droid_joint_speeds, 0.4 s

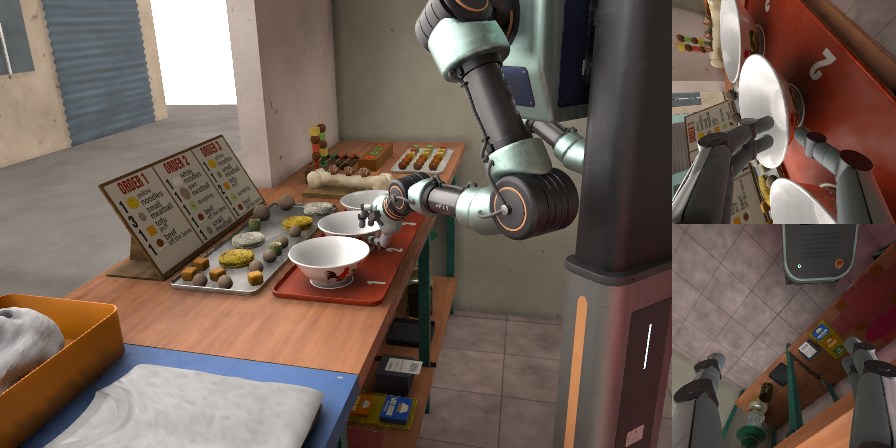R joints -2 -4 116 -4 -114 -92, 389 -223 917, 0 0 -100, 0 100 0, 126, tips 0 -75 146, 12 74 147, -12 74 147. L joints -42 0 127 6 -32 -7, 381 226 916, 80 -5 -59, -59 4 -81, 22, tips 0 20 146, 12 -19 147, -12 -19 146. Torso joints 821. Base. Camera -708 861 1380, 84 -42 -33, -47 -88 -5

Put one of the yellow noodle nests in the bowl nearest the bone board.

[0.01, 0.00, -0.01, 0.00, 0.00, 0.00, 0.00, 0.000, 0.000, 0.000, 0.000, 0.000, 0.000, 0.000, 0.000, 0.000, 0.52, 0.11, 0.26, -0.10, -1.04, -0.38, 0.73, 0.000, 0.020, 0.000, 0.000, -0.019, 0.000, 0.000, -0.019, 0.000, 0.000, 0.000, 0.000, 0.000]
